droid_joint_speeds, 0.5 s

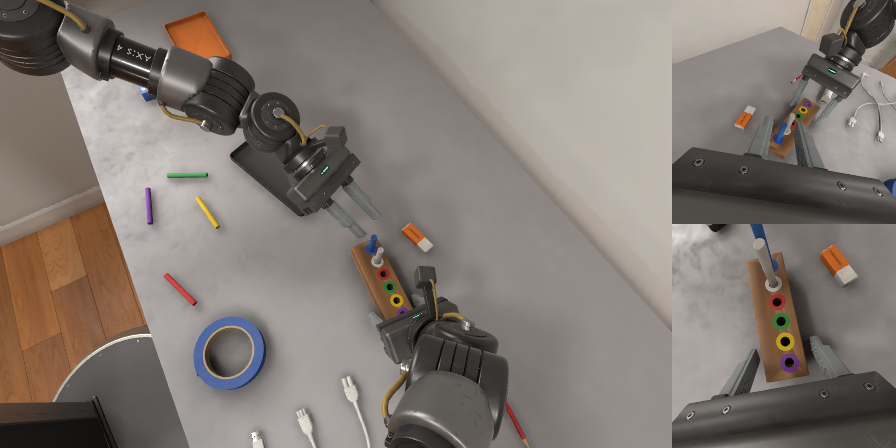R joints 86 28 -124 57 -31 34 59, 672 -246 25, 11 49 -87, 98 -22 0, 71. L joints 82 3 -118 53 0 20 90, 699 -114 116, 26 -83 -50, -96 -30 0, 30. Torso joints 741. Camera 510 -297 662, 25 34 -91, 81 -58 0

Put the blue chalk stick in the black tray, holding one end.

[0.01, 0.00, 0.00, 0.01, 0.00, 0.00, 0.00, 0.64, -0.15, -0.15, 0.01, -0.31, 0.02, 0.10, -0.05, 0.73, 0.000]
